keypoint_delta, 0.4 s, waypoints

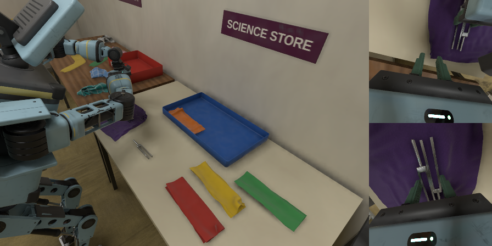R -342 695 986, 0 100 1, 68 0 74, 45. L -352 624 1128, 14 98 -16, -76 0 -65, 29. Base. Camera 714, 1 62 79, 100 -2 0

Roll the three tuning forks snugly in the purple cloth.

R500499499489500489510500511 L500500500
